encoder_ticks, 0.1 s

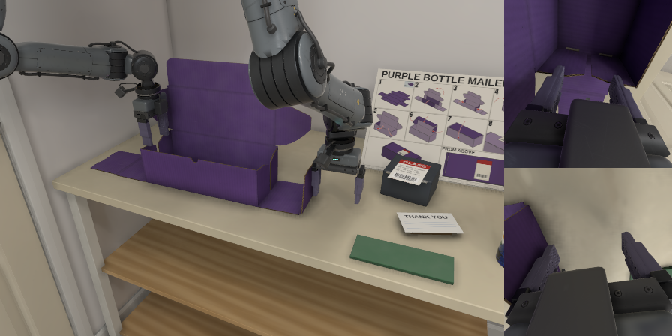R joints -10 18 3 76 -38 -61 31, 318 -362 41, 0 -2 -100, 5 -100 2, 94. L joints -17 11 -13 100 -31 -79 -41, 290 177 117, 1 0 -100, -100 -4 -1, 68. Torso joints 762. Base. Camera -510 -564 567, 78 41 -47, 45 -89 -3
1932,2250,2087,2915,1619,1349,2401,94,1850,2168,1896,3189,1692,1152,1581,68,762,0,0,2048

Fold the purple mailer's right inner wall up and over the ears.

1943,2252,2057,2875,1657,1382,2387,94,1851,2174,1888,3176,1697,1162,1582,68,761,0,0,2048
